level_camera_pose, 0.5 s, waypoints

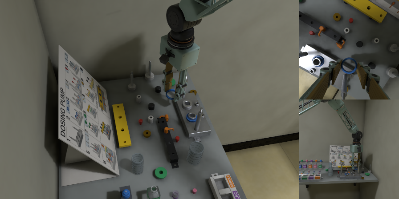R 122 794 798, -1 100 2, -57 -2 82, 53. Base. Camera 885, 3 73 68, 100 -4 0
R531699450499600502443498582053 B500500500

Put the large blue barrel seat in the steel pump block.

R546699443500600500416500555048
